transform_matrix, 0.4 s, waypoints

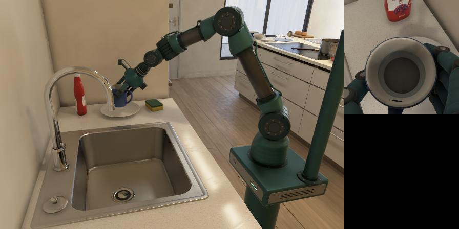R 639 -363 1032, 64 -28 -71, -41 -91 -1, 70, tips 0 -46 147, 35 34 148, 12 42 148, -12 43 148, -35 37 148. Camera 693 867 1484, -23 -88 -42, -97 25 1
matrix: 0.648 -0.413 0.640 0.639 -0.300 -0.911 -0.284 -0.363 0.700 -0.008 -0.714 1.032; gripper: 0.070; thumb: 0.000 -0.046 0.147; index: 0.035 0.034 0.148; middle: 0.012 0.042 0.148; ring: -0.012 0.043 0.148; little: -0.035 0.037 0.148

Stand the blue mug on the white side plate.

matrix: 0.637 -0.448 0.627 0.634 -0.321 -0.894 -0.313 -0.405 0.701 -0.001 -0.713 1.005; gripper: 0.056; thumb: 0.000 -0.019 0.145; index: 0.035 0.021 0.146; middle: 0.012 0.029 0.147; ring: -0.012 0.030 0.147; little: -0.035 0.024 0.146
